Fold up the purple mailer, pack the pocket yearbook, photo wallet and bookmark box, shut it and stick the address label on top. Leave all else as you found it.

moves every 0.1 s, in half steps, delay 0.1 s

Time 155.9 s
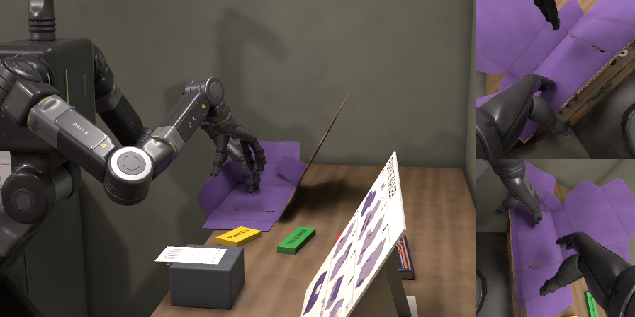C513 R495610699496600498581505559096t515488623i521606624m504606625r487607621l472604602e442595626 L494631743490599505410489542096t515512623i521396625m504394625r487393622l471396602e428617800

R454492454498536503500
R449516492498524503500
R444540529
R460538538
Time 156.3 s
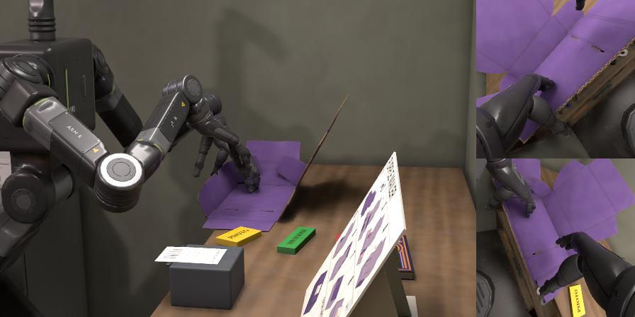C513 R485611694494600498591506541096t515488623i521606624m504606625r487607621l472604602e437596621 L494631743490599505410488542096t515511623i521396625m503394625r487393622l471396602e428617800

R484516518499500502500 Lt501500500m501498501
Lt501500500
R501500498 Lt500501500
L498510499
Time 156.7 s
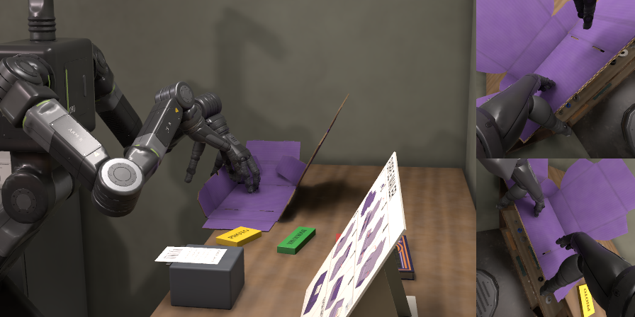C513 R481614697494600497591507540096t515488623i521606624m504606625r487607621l472604602e436600623 L494631743490599505410489542096t516511623i521396625m504394625r487393622l471396602e428617800

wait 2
Lm501497500
hold
R504500498
Lt500499500
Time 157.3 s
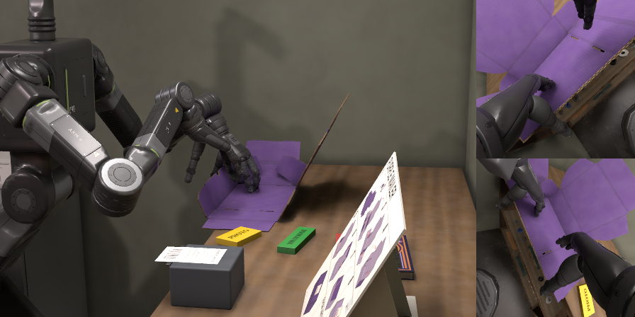C513 R481614697493600497591507540096t515488623i521606624m504606625r487607621l472604602e436600623 L494631743490599505410489542096t515513623i521396625m504394625r487393622l471396602e428617800

R501500498
hold
Lt500497501
hold
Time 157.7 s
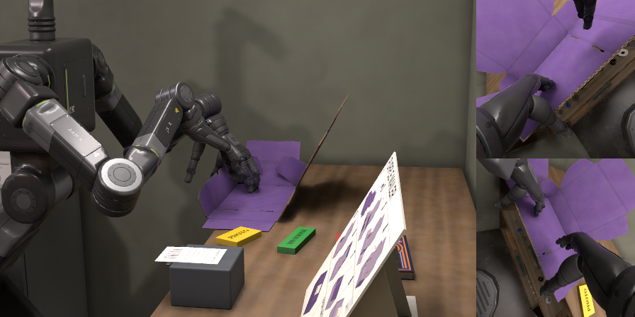C513 R481614697494600497591507541096t515488623i521606624m504606625r487607621l472604602e436600623 L493631743490599505410489542096t515514622i521396625m504393625r487393622l471396602e428617800

R505512496501508498500
R508530493501520496500
R509544491502528494500 Lm500498501
R509548491502532494500
R509548491502532494500 Lt500498501
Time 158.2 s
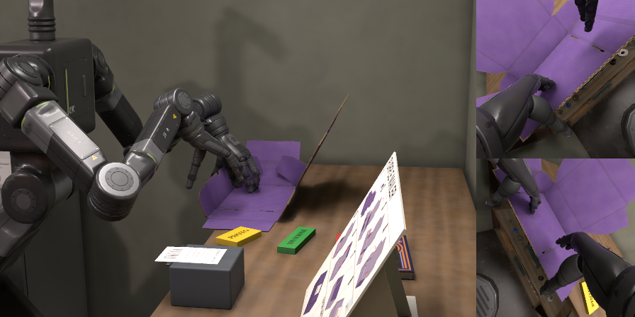C513 R482619697496600498595505530096t515488623i521606624m504606625r487607621l472604602e434603624 L493631743490599505410489542096t515512623i521396625m504393625r487393622l471396602e428617800

R509548491500534493500
R524538488500532493500 Lt500499500
R547524483500528497500
R565508485500524500500 Lt500502500
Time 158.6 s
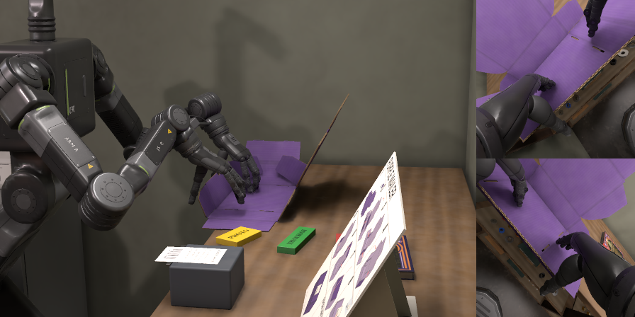C513 R485628695500600500600500508096t515488623i521606624m504606625r487607621l472604602e429608626 L494631743490599505410489542096t515510624i521396625m504394626r487393622l471396602e428617800

R569500493500522500500
R563494509500520500500 Lm501497500
R558488522500518500500t502502501
R549484538500518500500e539478555
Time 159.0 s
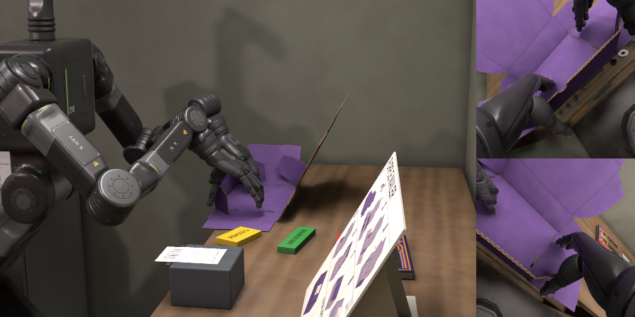C513 R497629694499600500600500493096t514486622i521606624m504606625r487607621l472604602e434607631 L494631743490599505410489542096t515512623i521396625m504394626r487393622l471396602e428617800

R541482549500516497500 Lm501497500
R528486560500516497500t502502501
R515492565500514500500
R503496527500506500500
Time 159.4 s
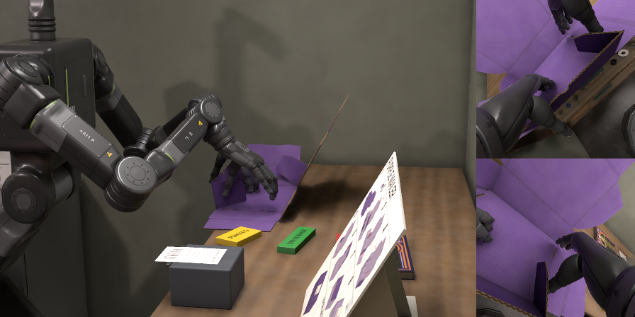C513 R505626703500600500598500482096t513488623i521606624m504606625r487607621l472604602e441603643 L494631743490599505410489542096t515512623i521396625m504394625r487393622l471396602e428617800

R492498460500492500500t503500500
R485498402500482500500t502499500 Lm500497500
R482498383500478500500e463506381
R486498386500474500500t499499500e460496382
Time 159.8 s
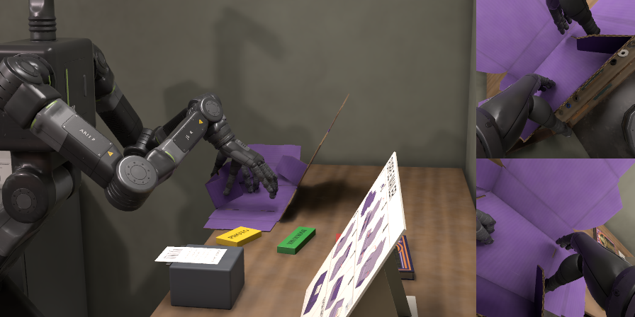C513 R504625699500600500599500484096t516489623i521606624m504606625r487607621l472604602e439603640 L494631744490599505410489542096t515512623i521396625m505393625r487393622l471396602e428617800

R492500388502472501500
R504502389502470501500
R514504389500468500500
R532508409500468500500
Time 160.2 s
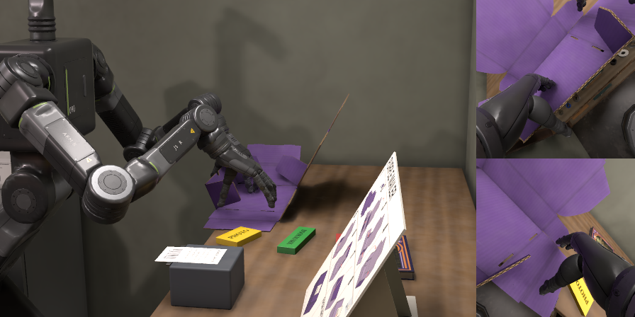C513 R502625677500600500600500503096t516488623i521606624m504606625r487607621l472604602e431602618 L494631743490599505410489542096t515512623i521396625m504393625r487393622l471396602e428617800

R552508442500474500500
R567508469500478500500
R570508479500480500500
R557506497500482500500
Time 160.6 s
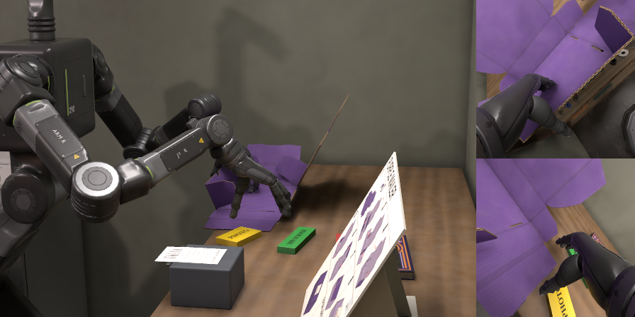C513 R511627664500600500598500522096t516488623i521606624m504606625r487607621l472604602e429597610 L494631743490599505410489542096t515512623i521396625m504393625r487393622l471396602e428617800

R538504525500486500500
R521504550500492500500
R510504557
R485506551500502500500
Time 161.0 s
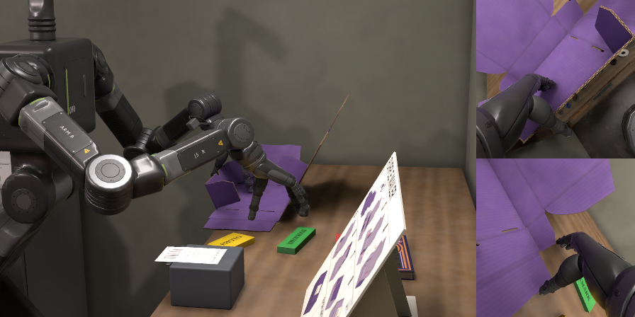C513 R520628667500600500595500532096t516488623i521606624m504606625r487607621l472604602e434595615 L494631743490599505410489542096t515512623i521396625m504394625r487393622l471396602e428617800

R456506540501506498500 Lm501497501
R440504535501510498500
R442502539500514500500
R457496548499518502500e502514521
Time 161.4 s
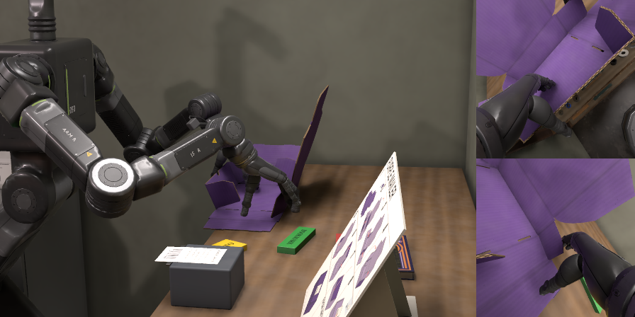C513 R513628675501600501596499528096t516488623i520607624m504606625r487607621l472604602e433599617 L494631743490599505410489542096t515512623i521396625m504394625r487393622l471396602e428617800

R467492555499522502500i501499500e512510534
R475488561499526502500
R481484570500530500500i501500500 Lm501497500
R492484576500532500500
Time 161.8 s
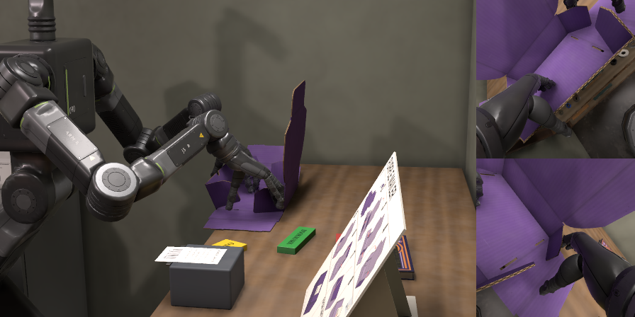C513 R506628685500600500599500514096t516488623i521605624m504606625r487607621l472604602e434602623 L494631743490599505410489542096t515512623i521396625m504394626r487393622l471396602e428617800

R502488578500532500500
R511492577499530502500
R519496573500528500500
R518500553500520500500t500499500i502502499
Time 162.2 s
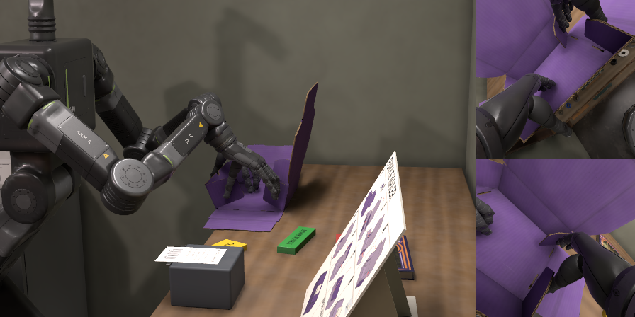C513 R506625700500600500600500493096t515488623i520604625m504606625r487607621l472604602e440603639 L494631743490599505410489542096t515512623i521396625m504393625r487393622l471396602e428617800

R511500525
R493498482500500500500
R473494438500494500500e482510437
R462492406500488500500e469512403
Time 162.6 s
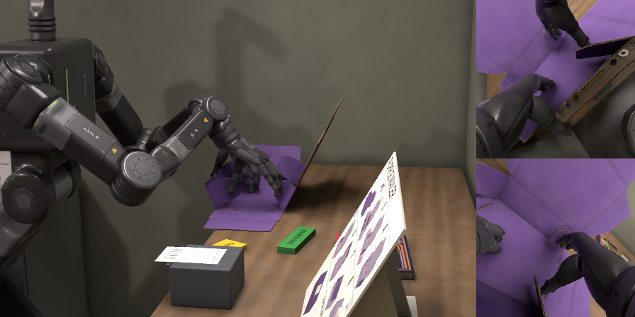C513 R507625706500600500599500484096t515488623i522605624m504606625r487607621l472604602e442602647 L494631743490599505410489542096t515512623i521396625m505393625r487393622l471396602e428617800

R464490397500482500500e462506393 Lm500498500
R468490398500476500500i499500500
R469488396500474500500
R476490421499480502500
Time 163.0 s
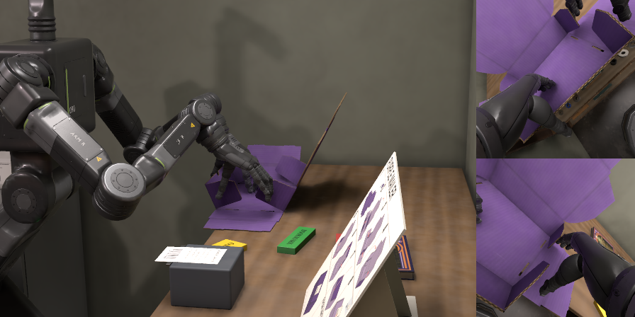C513 R500623688500600500600500495096t515488623i522606624m504606625r487607621l472604602e434604627 L494631743490599505410489542096t515512623i521396625m504393625r487393622l471396602e428617800

R488494459499490502500
hold
hold
hold
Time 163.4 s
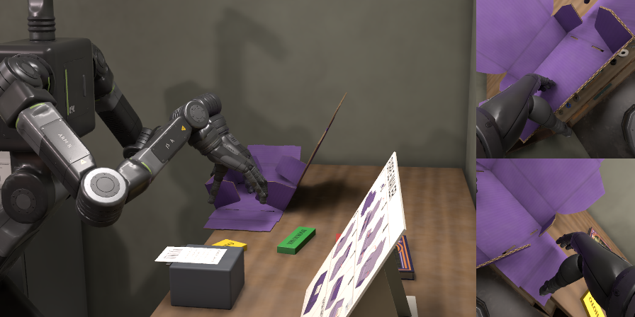C513 R497622677500600500600500505096t515487623i521606624m504606625r487607621l472604602e429603617 L494631743490599505410489542096t515512623i521396625m504393625r487393622l471396602e428617800

R501500498 Lm500498501
hold
hold
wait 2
R495498496502486497500t500510502i500489502m500495500r500494500l500497502
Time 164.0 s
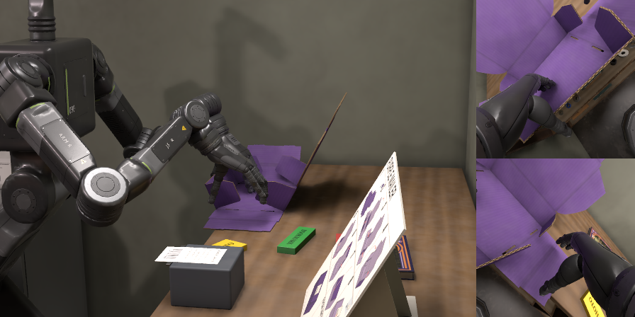C513 R497622677500600500600500504096t515487623i521606624m504606625r487607621l472604602e429603617 L494631743490599505410489542096t515512623i521396625m504394625r487393622l471396602e428617800

R489494495503472492500t500515502i500484502m500489500r500489500l500492504
R483492493503462490500t500515501i500484501m500488500r500487500l500491504
R483492493504462488500t500511500i500488500m500488500r500487500l501492504
R485492494505462489500t500508499i500496500m500488500r500488500l501494503 Lm501498501
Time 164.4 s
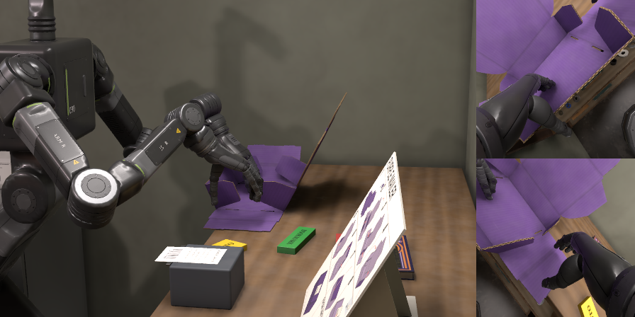C513 R495621677505600501597495523075t515502625i521590625m504595625r487595621l472596606e426602612 L494631743490599505410489542096t515512623i521396625m504394625r487393622l471396602e428617800

R485494494504464491500t500504500i500496500m500495500r500494500l500492502
R483496493505464489500t500503500m500495500r500496500
R483498490507466488500t500504500i500497500m499500500r500498500
R481502486511466485500t500510500i500495500m500498500
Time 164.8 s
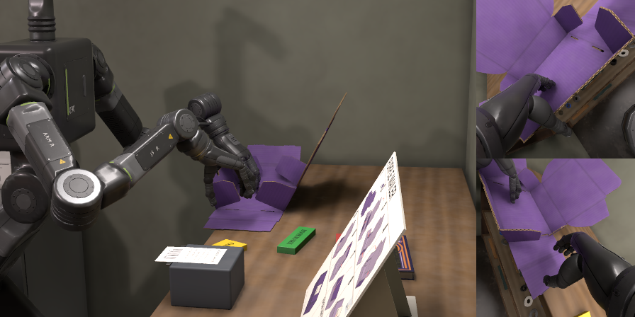C513 R492620676512599507588486546063t515508625i521585625m504587625r487586621l473585610e419600604 L494631743490599505410489542096t515512623i521396625m504394626r487393622l471396602e428617800

R477506484513468485500t500501500i500499500
R476508482516470485500i500501500m500498500 Lm501498500
R475508484517470483500
R476508485517470483500m500499500
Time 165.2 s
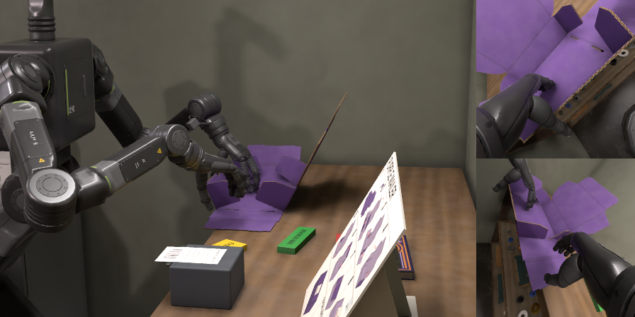C513 R487621673520596519574473562058t515511625i521584625m504585625r487585621l473584611e409598595 L494631743490599505410489542096t515512623i521396625m504394626r487393622l471396602e428617800

R477508484517470483500
R479508482517470483500
R479512482517470483500
R485526487519476484500
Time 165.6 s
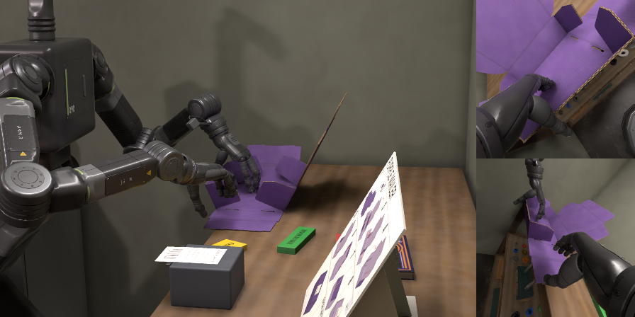C513 R482622670526590534556457571059t515510625i521584625m504584625r487585621l473584611e400592587 L494631743490599505410489542096t515512623i521396625m504393625r487393622l471396602e428617800

R491544491523480485500
R495556494526484484500
R495550496526486484500
R502512521518488489500e494544532
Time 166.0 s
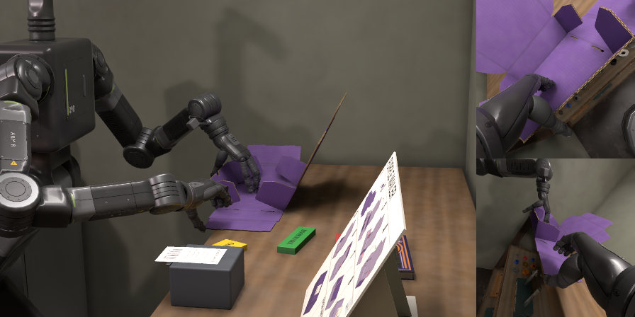C513 R481630669530580551541441569059t515510625i521584625m504584625r487585621l473584611e392597589 L494631743490599505410489542096t515512623i521396625m504393625r487393622l471396602e428617800

R511468550510492493500e527512514
R516430553502494497500
R515416541500496500500
R520410534495496504500t500501500
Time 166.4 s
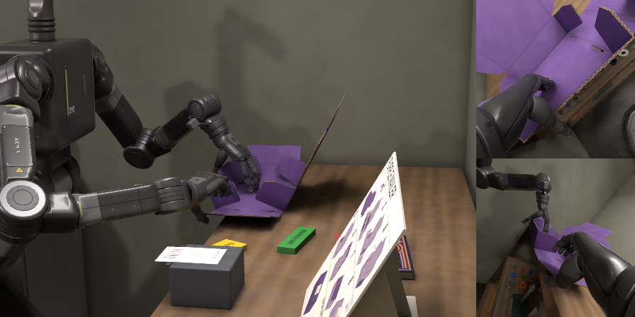C513 R482624677530576558535435567061t515508624i521584625m504584625r487585621l473584611e395602593 L494631743490599505410489542096t515512623i521396625m504393625r487393622l471396602e428617800

R527414544488498506500t499501500 Lm502499501
R543426553481500509500
R555440560476500512500t499502500
R559452568471500516500t499503500
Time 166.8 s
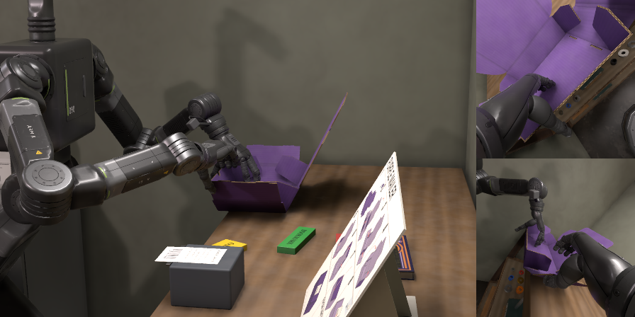C513 R488608685526582551536442573062t515507624i521584625m504584625r487585621l473584611e409592590 L494631743490599505410489542096t515512623i521396625m504391625r487393622l471396602e428617800

R556460576467500518500 Lm501502501
R550470581465502517500t499504500
R548480587467504515500 Lm501502501
R546492590467506515500t499504500e600450597 Lm501502501
